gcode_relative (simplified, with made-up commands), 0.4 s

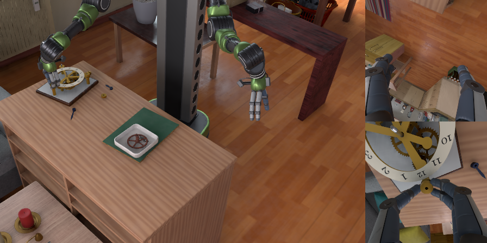R 636 -286 885, 0 0 -100, 34 94 0, 18, tips 0 -19 145, 12 17 146, -12 16 146. L 532 685 1056, 33 34 -88, -94 6 -33, 126, tips 0 75 145, 12 -74 147, -12 -74 147. Base. Camera 1761 930 2073, -67 -32 -67, -46 89 4

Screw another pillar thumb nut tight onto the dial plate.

T1 G91 G1 X1.3 Y0.4 Z0.3 A-0.1 B0.4 C46.3 S27.2
T1 M100 (thumb) 0.0 -5.3 0.5
T1 M100 (index) 0.0 4.1 0.4
T1 M100 (middle) 0.0 3.0 0.4
T2 G91 G1 X-0.3 Y0.0 Z0.1
